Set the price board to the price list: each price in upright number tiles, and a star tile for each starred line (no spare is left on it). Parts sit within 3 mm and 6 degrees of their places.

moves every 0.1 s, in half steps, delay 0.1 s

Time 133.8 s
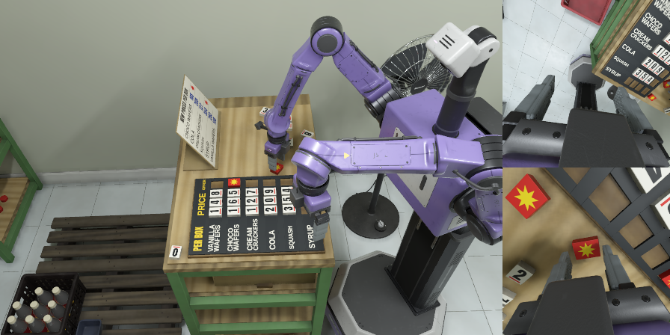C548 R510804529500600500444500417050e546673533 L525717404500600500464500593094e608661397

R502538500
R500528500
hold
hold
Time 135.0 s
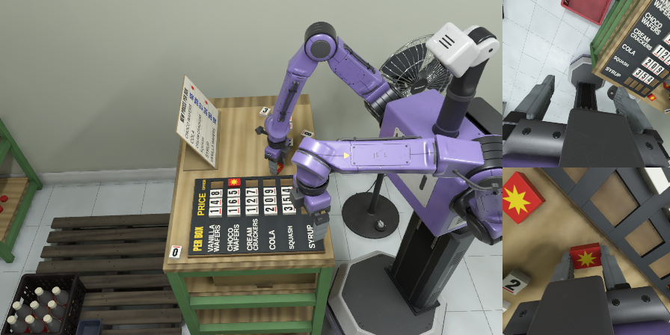C548 R510809529500600500444500417043e542677533 L525717404500600500464500593094e608661397

R513432473500550500500
R523436451500580500500
R533450428500600500500
R537472417500606498500
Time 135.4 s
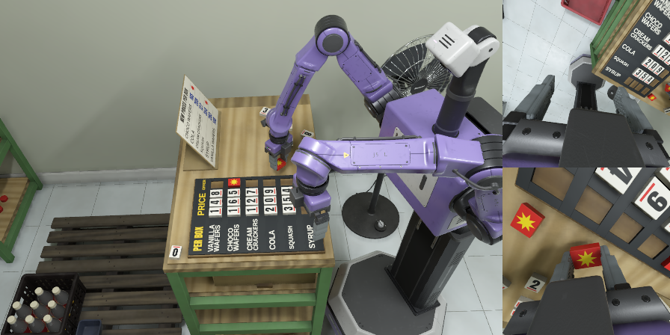C548 R512799524500600500423500437043e549670529 L525717404500600500464500593094e608661397

R537494417500602498500e524490404
R530514433500586498500
R520530457500562500500
R510532480498538500500
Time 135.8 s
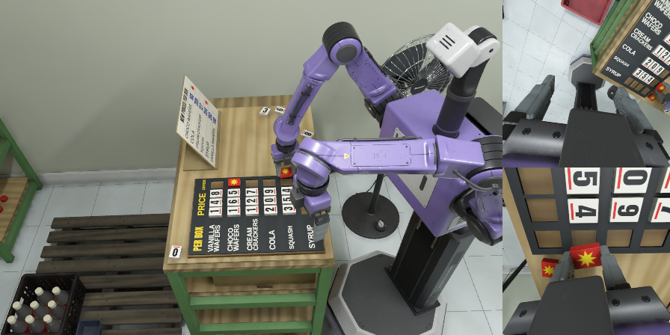C548 R517798512500600500401500486043e554667514 L525717404500600500464500593094e608661397

R503522493498520500500
hold
hold
hold
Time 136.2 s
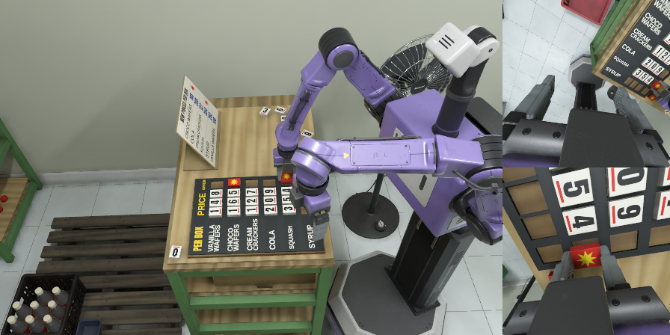C548 R518802510500600500400500499043e551669511 L525717404500600500464500593094e608661397

hold
R500512498
R500524498
R500528498
